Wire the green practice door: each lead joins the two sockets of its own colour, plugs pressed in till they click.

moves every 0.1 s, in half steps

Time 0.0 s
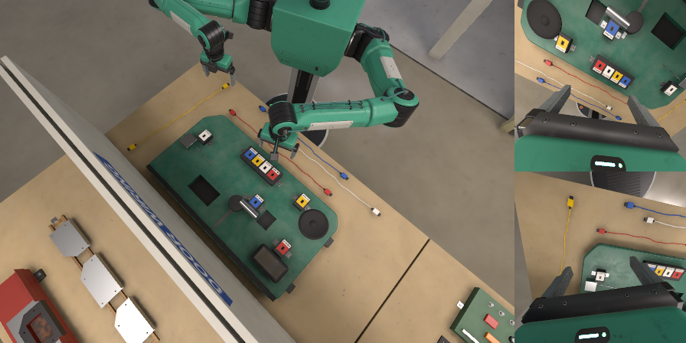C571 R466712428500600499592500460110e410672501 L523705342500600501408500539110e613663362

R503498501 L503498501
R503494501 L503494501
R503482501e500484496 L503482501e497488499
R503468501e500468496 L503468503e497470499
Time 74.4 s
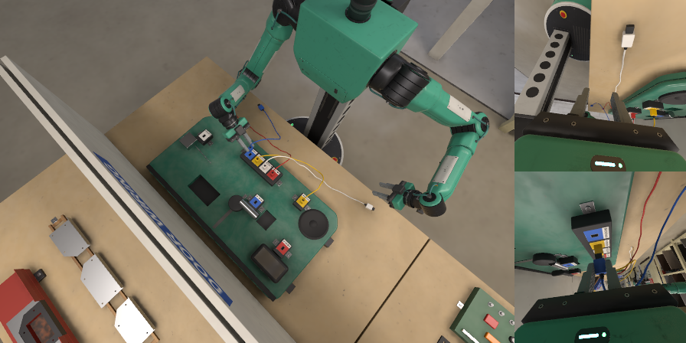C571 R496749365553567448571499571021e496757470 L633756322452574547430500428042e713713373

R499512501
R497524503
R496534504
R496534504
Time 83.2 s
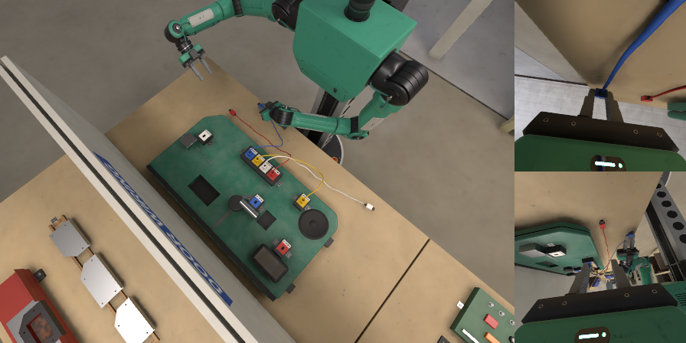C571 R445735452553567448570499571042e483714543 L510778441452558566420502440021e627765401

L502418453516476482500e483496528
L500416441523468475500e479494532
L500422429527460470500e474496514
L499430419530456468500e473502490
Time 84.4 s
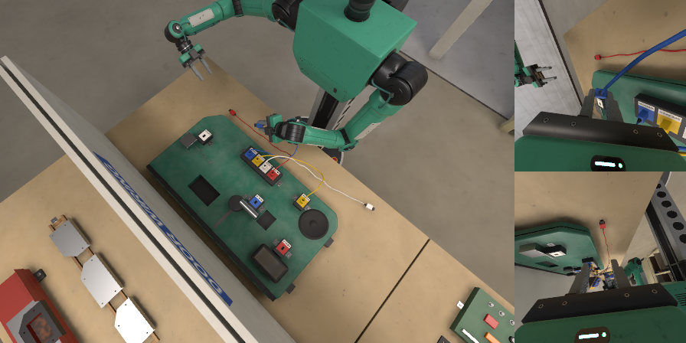C571 R445735452553567448570499571042e483714543 L508740388440562550521573435021e609765382

L498472398533450462500e478484390
L499476397533452462500e482478388
L499480400534452463500e489472387
L499482400533450465500e496466385
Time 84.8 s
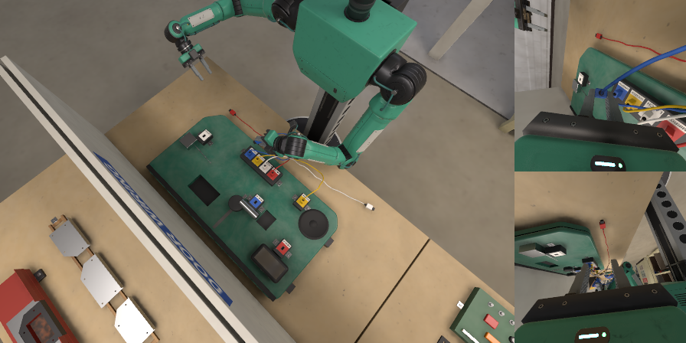C571 R445735452553567448570499571042e483714543 L506735366441568544560573468021e605760358

L499486400531450463500e493464400
L499490400534452463500e495460407
L498494401534452463500e502454408
L498498401531452463500e505450414
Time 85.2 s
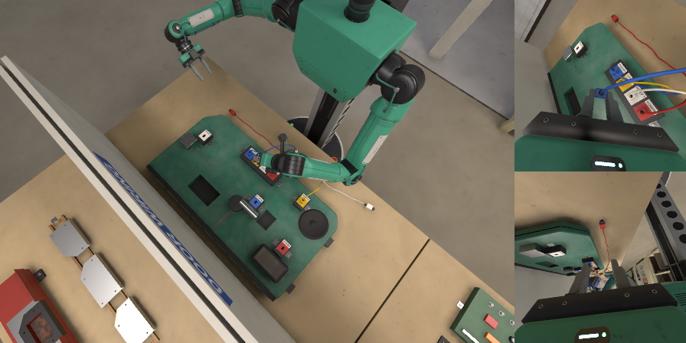C571 R445735452553567448570499571042e483714543 L505734344446574540583555511021e605752337

L500504404531452463500e499456431
L500510407531452463500e497460441
L498518409530452465500e497462449
L498528412530454468500e492470466
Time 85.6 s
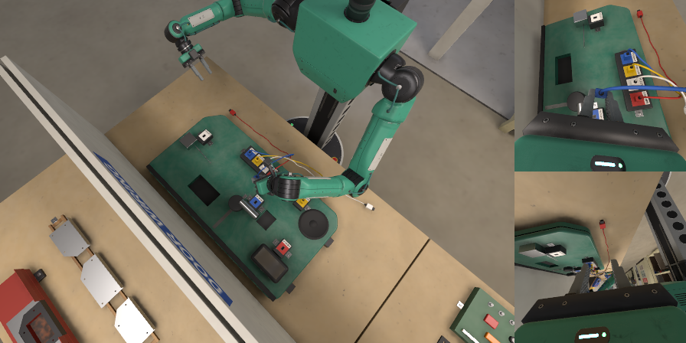C571 R445735452553567448570499571042e483714543 L504736324453579540583524550021e605743324

L500540424526460472500
L500546438520470477500
L500546455511482486500
L502544470504490493500
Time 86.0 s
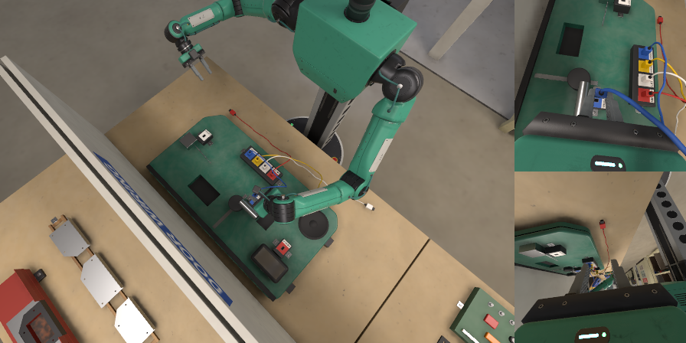C571 R445735452553567448570499571042e483714543 L503745310458580542571501570021e603740321

L503534483
L504520493500498500500
L501506499
hold
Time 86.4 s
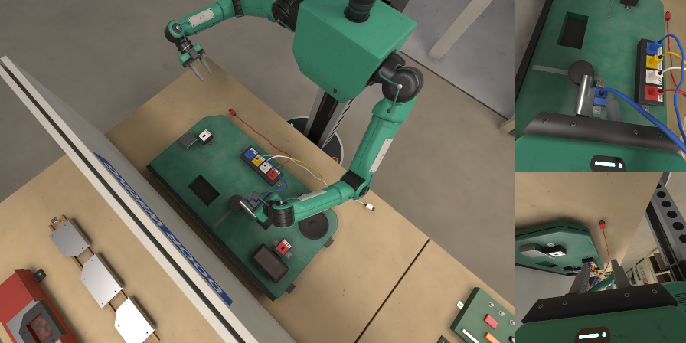C571 R445735452553567448570499571042e483714543 L503751308457581541569500572021e604741322

L503498500
hold
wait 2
L503506503
L503514503501500499500
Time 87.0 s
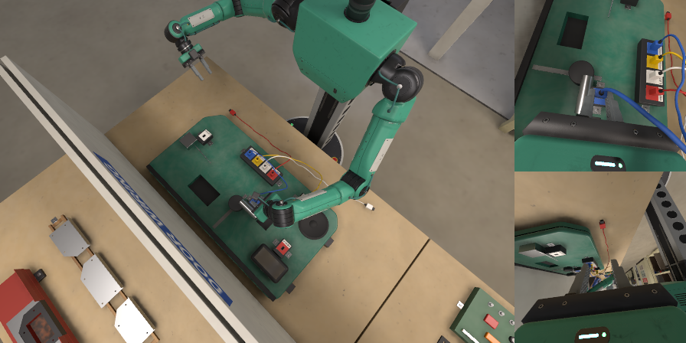C571 R445735452553567448570499571042e483714543 L503751308457581541570500572021e605741322

L504526504
L506532506
L506532506
L503524503499500499500
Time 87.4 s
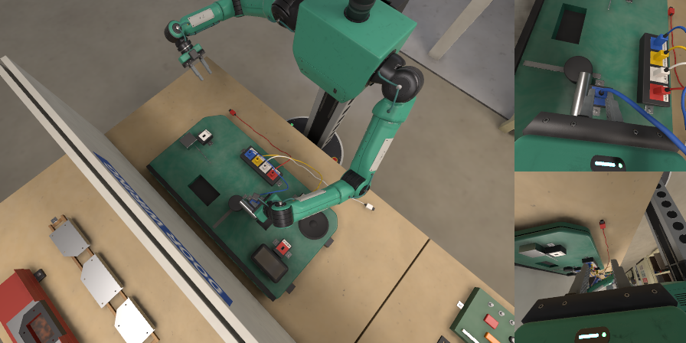C571 R445735452553567448570499571042e483714543 L504758309458581542570499572021e606743324

L503520500
L503518500
L503514500
L501512501e496506510
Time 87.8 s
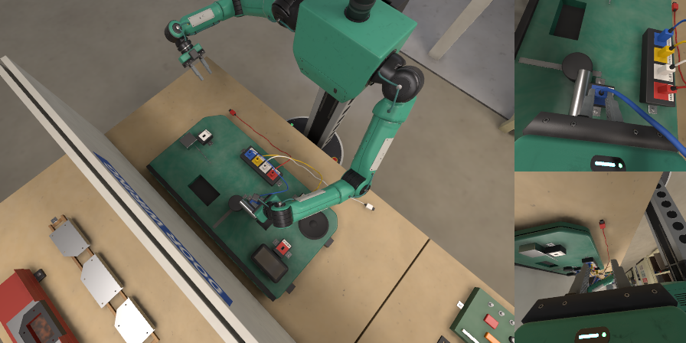C571 R445735452553567448570499571042e483714543 L504761309458581541570499572021e607743324

L501510501
L501506501
hold
hold
L501512501
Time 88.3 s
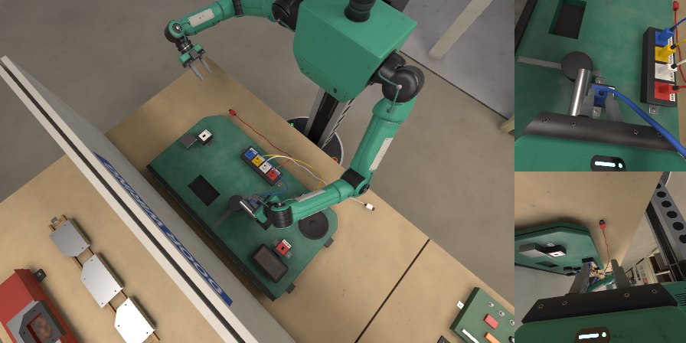C571 R445735452553567448570499571042e483714543 L504762309458581541570499572021e606744325

L501520501499500499500
L501528501499500496500
L501534501497500494500
L501532501
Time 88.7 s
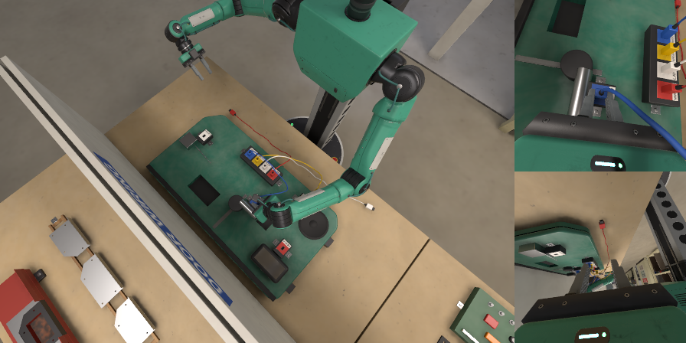C571 R445735452553567448570499571042e483714543 L504763309459581541570499572021e606744325

hold
L501522501
L501514501499498496500
L501504501500498497500
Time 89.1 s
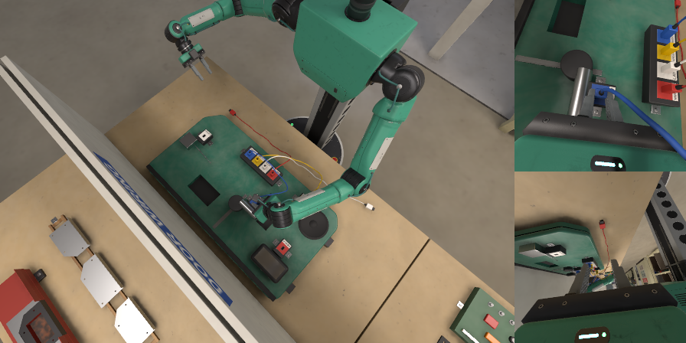C571 R445735452553567448570499571042e483714543 L504763309459581541570499572021e606744325

L503496500501500499500
L503494500
hold
hold
hold
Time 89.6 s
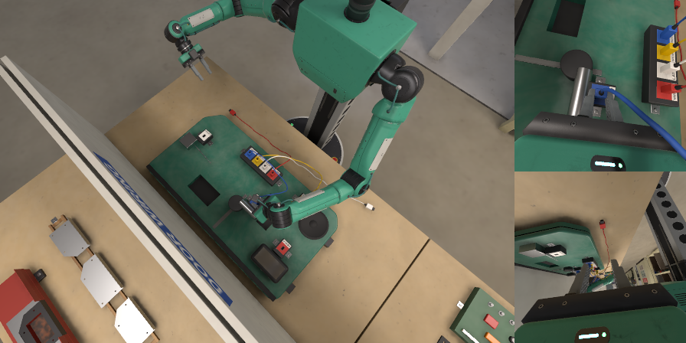C571 R445735452553567448570499571042e483714543 L504763309459581542570498572021e606744325

L501494501501498501521
hold
L504500501500500500500
hold
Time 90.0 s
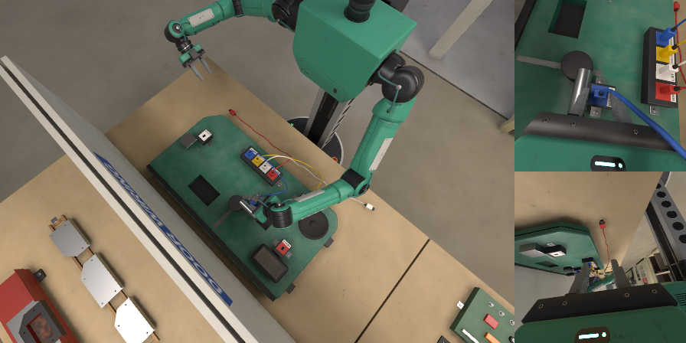C571 R445735452553567448570499571042e483714543 L504762309459581542569498572042e606744325

hold
L504498499
L507492496
L513478490
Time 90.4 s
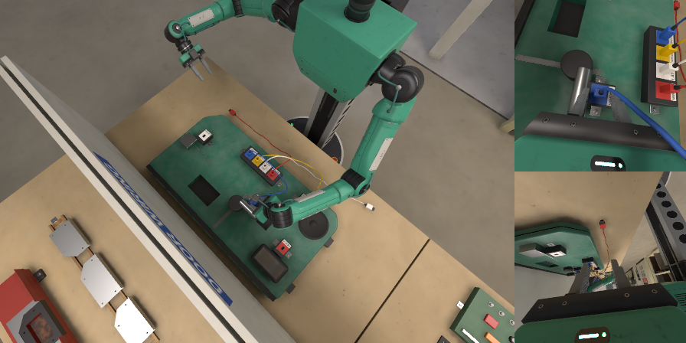C571 R445735452553567448570499571042e483714543 L504762308459581542569498572042e607744325

L521462482
L531442472
L537424466499502501500
L537412472496506504500e520460452
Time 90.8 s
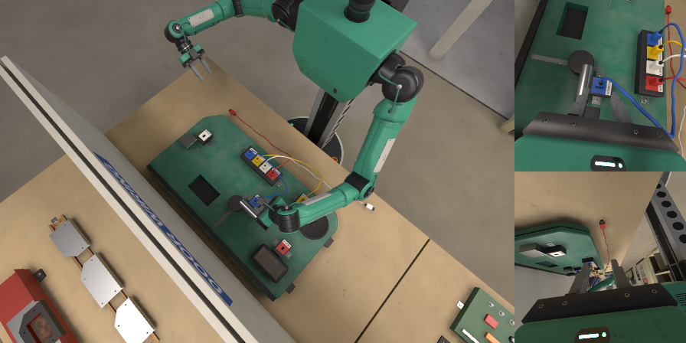C571 R445735452553567448570499571042e483714543 L509751303459581541570499572042e609740320

L533408482493514507500e529448441
L520416503486526514500e526450446
L506430528480536520500e510468468
L494446557474548525500e496486490
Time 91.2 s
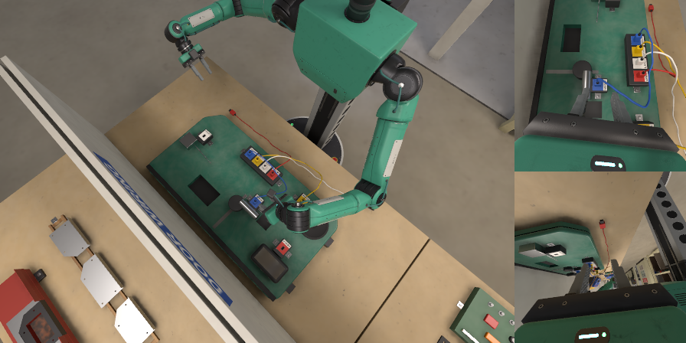C571 R445735452553567448570499571042e483714543 L513733303458581540580513558042e614731309

L486460576470554530500e487498501
L480472588469558531500e483506508
L477482596467558532500
L474488602467560532500
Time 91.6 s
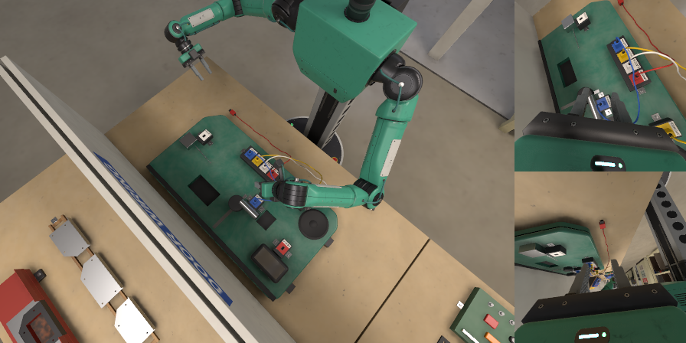C571 R445735452554567448570499571042e483714543 L509727321456581540590541515042e611732311

L474496607467560532500
L471500610467558532500
L470504614467558532500
L471508616467560532500
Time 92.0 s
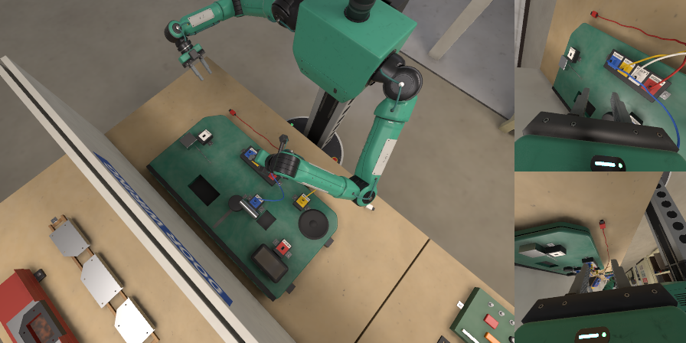C571 R445735452553567448570499571042e483714543 L503727345455580540573559465042e605734314

L471514619466560534500e457514528
L468518619466560534500e455514531
L468522619467560532500e452510528
L470526617467558532500
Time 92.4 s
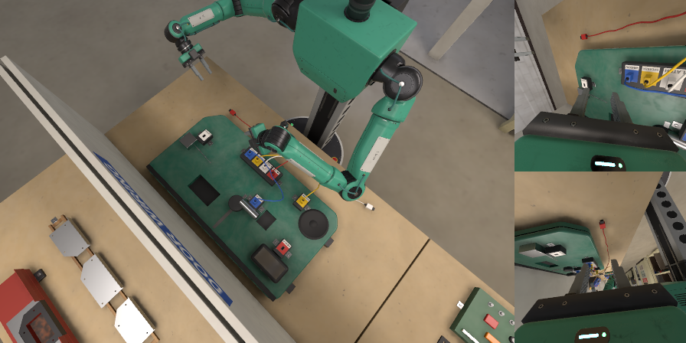C571 R445735452553567448570499571042e483714543 L496731371453578541532558425042e595736320

L471532616467558532500
L471536613469558531500
L471542610469556531500
L473550609469556531500
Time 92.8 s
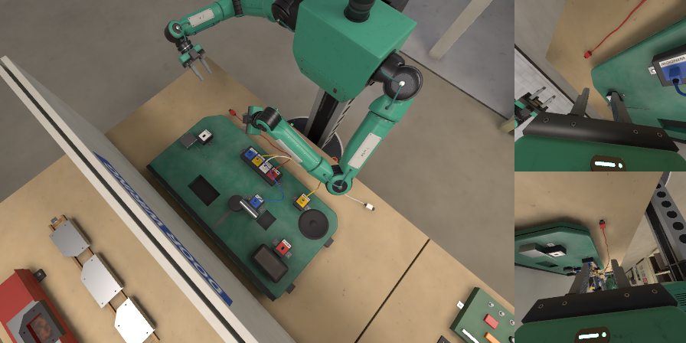C571 R445735452553567448570499571042e483714543 L489740396453577543483540410042e585736326

L473556606469556531500
L474564596470552530500
L477570585472548528500
L483574568477540523500
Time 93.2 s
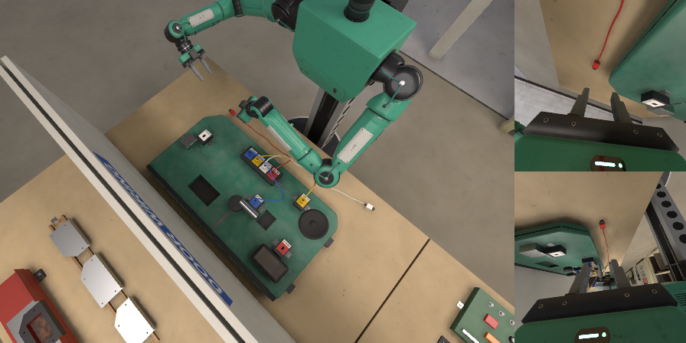C571 R445735452553567448570499571042e483714543 L484753417453577544443512419042e576736333

L487572549484530515500
L493564532490516510500
L494552520494508506500
L499536510
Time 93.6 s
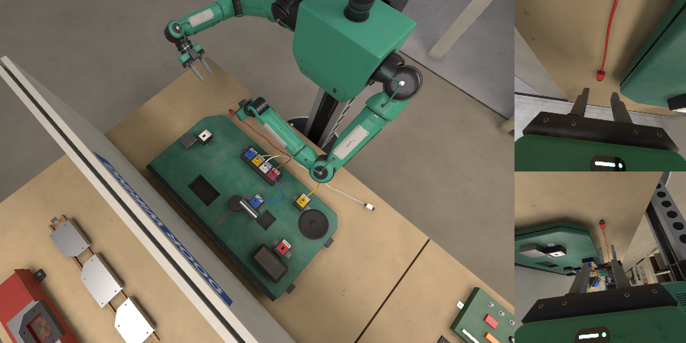C571 R445735452553567448570499571042e483714543 L481767426454577545430500428042e574738338

L501522504
hold
hold
hold
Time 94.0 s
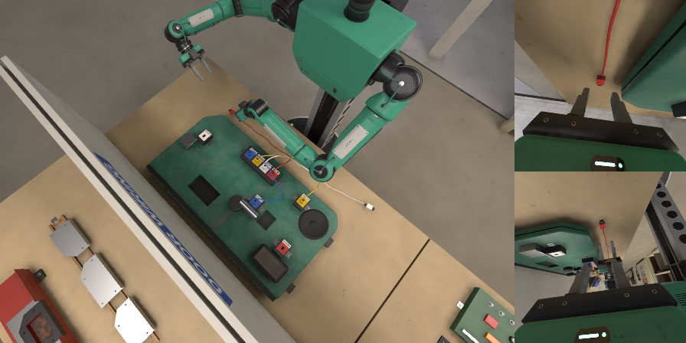C571 R445735452553567448570499571042e483714543 L481770426454577545430500429042e574739339

hold
L497504503499500499492
L490510510497500497500
L482518521496500496500
L476526527494498494500
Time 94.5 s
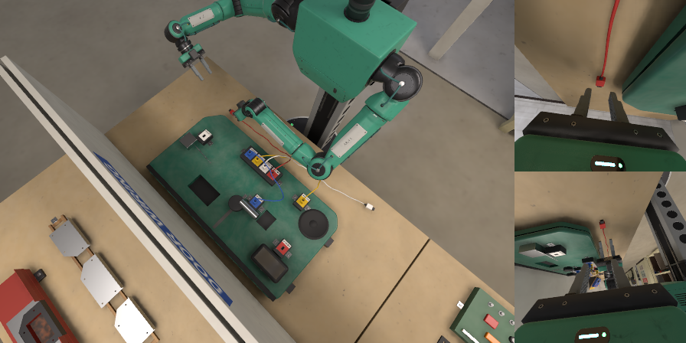C571 R445735452553567448570499571042e483714543 L479773429455578543430500429034e571739342

L474532525493498493500
L479534521494498494500
L487534513
L496532507
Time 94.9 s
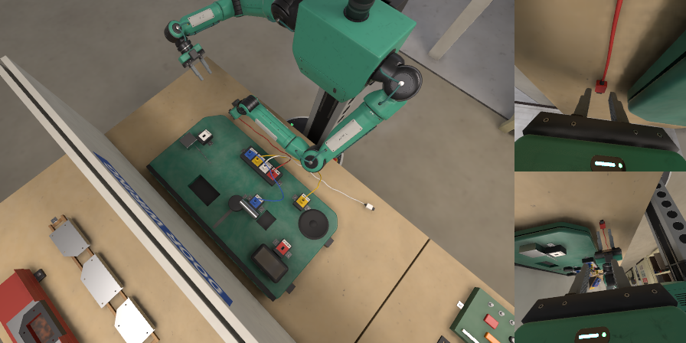C571 R445735452553567448570499571042e483714543 L474780433458582540431500428034e566739350

L500524503500500500500
L500516503
hold
hold
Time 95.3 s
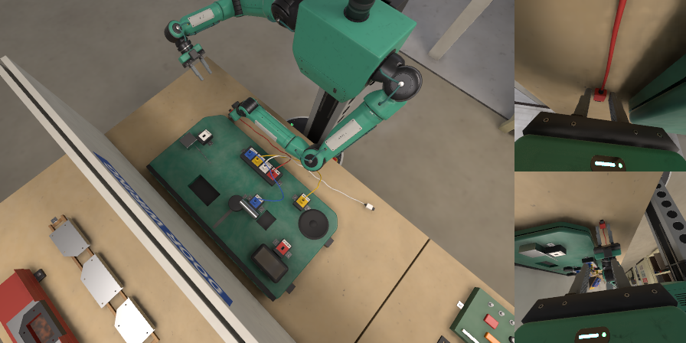C571 R445735452553567448570499571042e483714543 L473785434458582540431500428034e566740351

L503498500
L503498500500500500466
hold
hold
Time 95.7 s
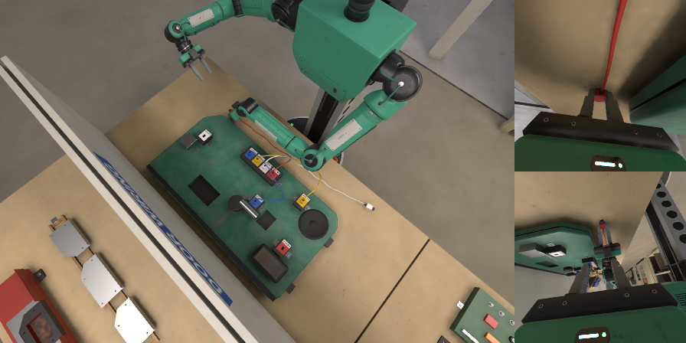C571 R445735452553567448570499571042e483714543 L473785434458582540431500428021e566740351

hold
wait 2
L507486501
L514470503
L527446502503496497500
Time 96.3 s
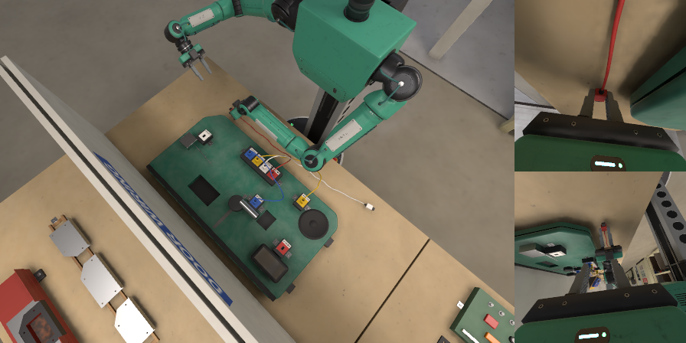C571 R445735452553567448570499571042e483714543 L475781434458582540431500427021e566739350

L537426497506492494500
L545412483511484489500
L551408469517476483500
L554410452524470479500
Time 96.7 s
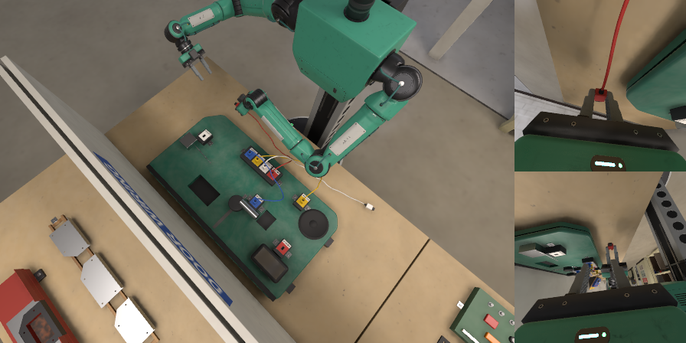C571 R445735452554567448570499571042e483714543 L484762430460582542443514419021e570739344

L554418438528464475500
L553428425530462473500
L551434415530460470500
L550440408530460470500e558510468
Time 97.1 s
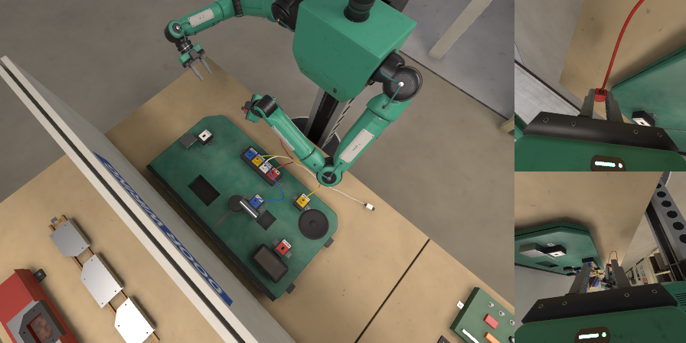C571 R445735452553567448570499571042e483714543 L495747413464580549473541413021e580741335

L548446404531460472500e561510468
L547452400531458472500e564506465
L546456396530460470500e562502463
L543462393530460470500
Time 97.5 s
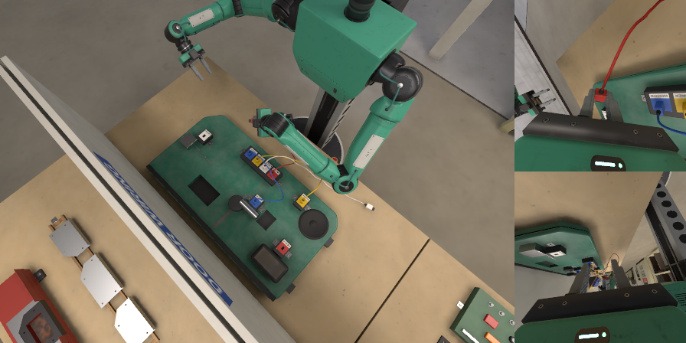C571 R445735452553567448570499571042e483714543 L504737391465576555509561422021e594742328

L541464394531460472500
L540468393530460473500
L540472390530460473500
L540474387528460472500
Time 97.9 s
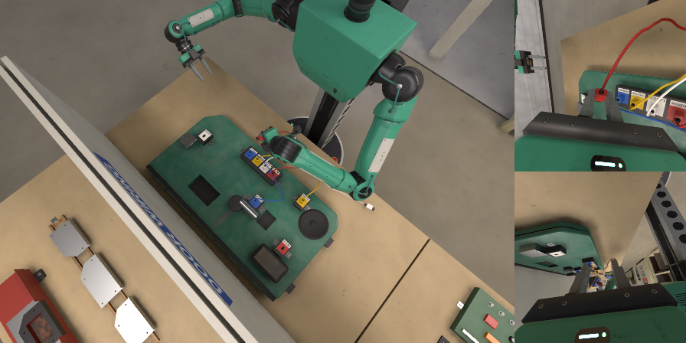C571 R445735452553567448570499571042e483714543 L512730367462571560544571445021e608741321

L539476386528462472500
L537480387530462473500
L536484388530462473500e550488482
L534486387530460473500e544486485
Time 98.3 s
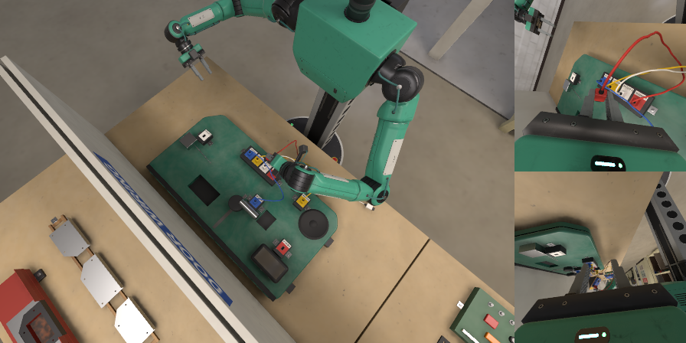C571 R445735452553567448570499571042e483714543 L519726343459565564570567477021e620737315

L533488386528460475500e541482482
L534492384527462473500e537478480
L533496386528462472500
L529498384530462473500
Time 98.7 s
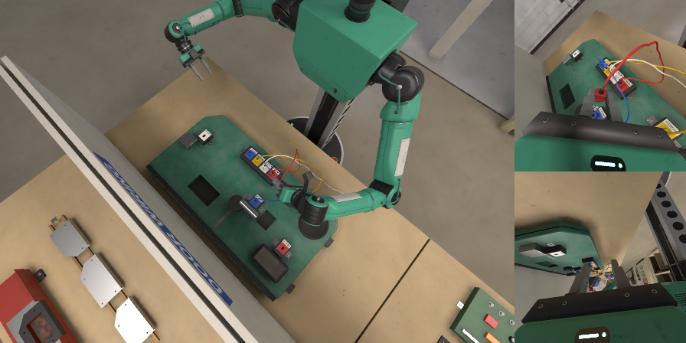C571 R445735452553567448570499571042e483714543 L525725318453561564584552513021e629733311

L527502383528462475500
L529508381527460473500
L526514384528460472500
L523520387527462473500e494480483
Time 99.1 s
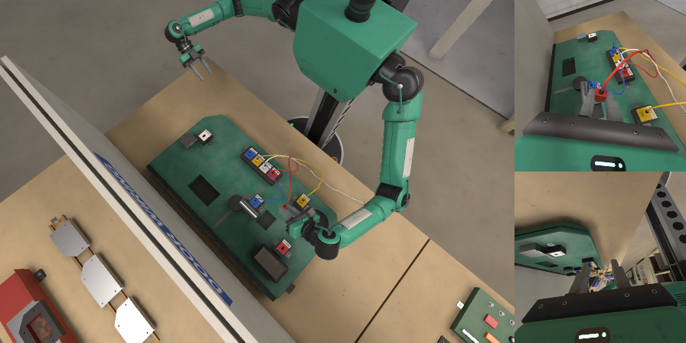C571 R445735452553567448570499571042e483714543 L530727292447557562584528546021e633727306

L519524388526464475500
L513534397524466476500
L509540404521470479500
L505548419516478485500
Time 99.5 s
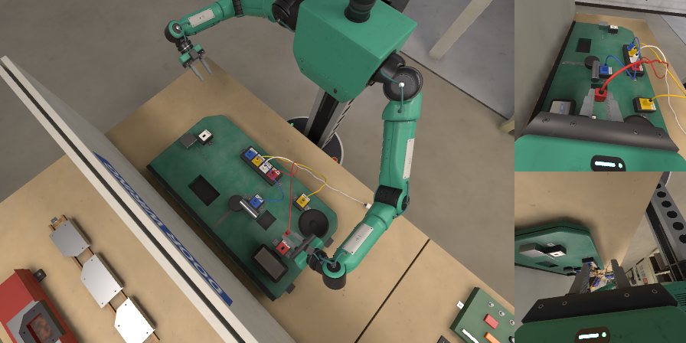C571 R445735452553567448570499571042e483714543 L532735270442556559573504568021e629723303

L499550434510486490500
L495548452503492494500
L493542467500496497500
L496528482
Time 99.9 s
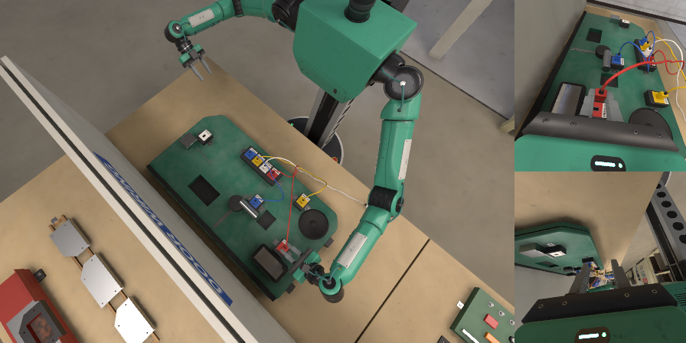C571 R445735452553567448570499571042e483714543 L531745260441556558570499572021e622720301

L497516492
L500508497
hold
hold
hold
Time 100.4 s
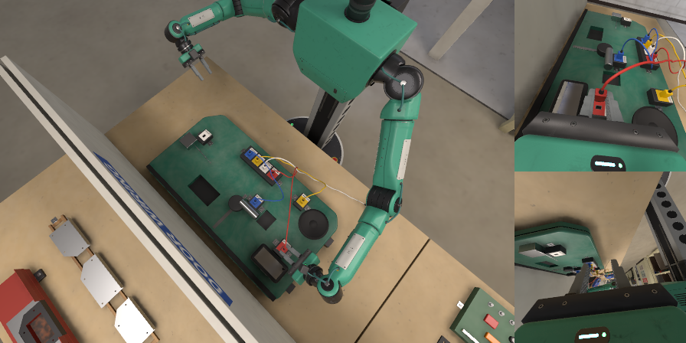C571 R445735452553567448570499571042e483714543 L530747259441557558570500572021e621720301

hold
L503508503
L504518504
L506532506501500499500
L504542507
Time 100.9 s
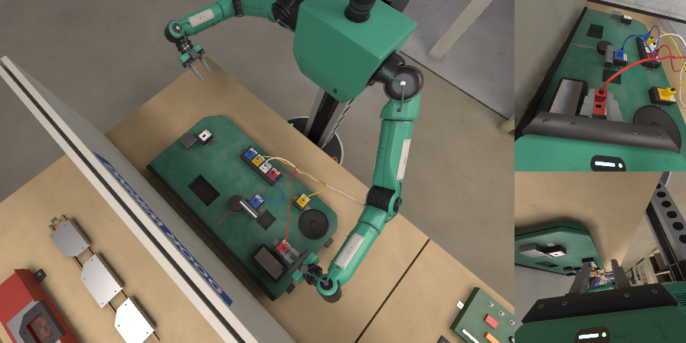C571 R445735452553567448570499571042e483714543 L531751260441557558570499572021e621721301

L504542507
L506536506
L503528503
L501522501
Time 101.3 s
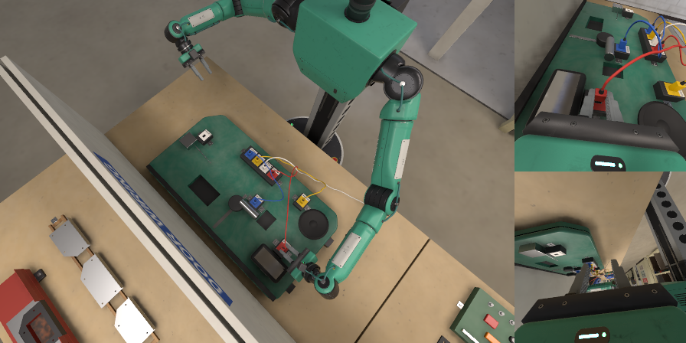C571 R445735452553567448570499571042e483714543 L531759261441557558570499572021e620723303

L501516501
L500514503
hold
hold
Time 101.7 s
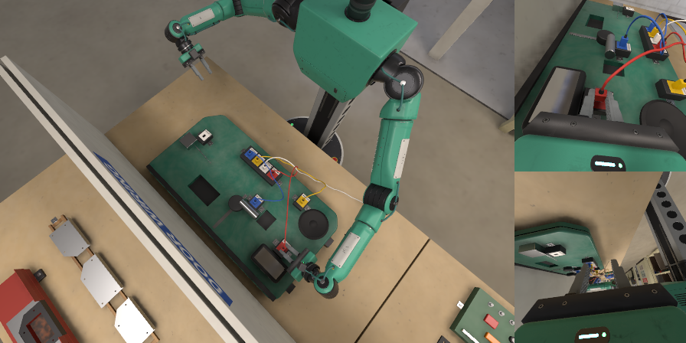C571 R445735452553567448570499571042e483714543 L532761261441556558570499572021e619723303

hold
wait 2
L501512501499498499500
L501520501
L501528501497500497500
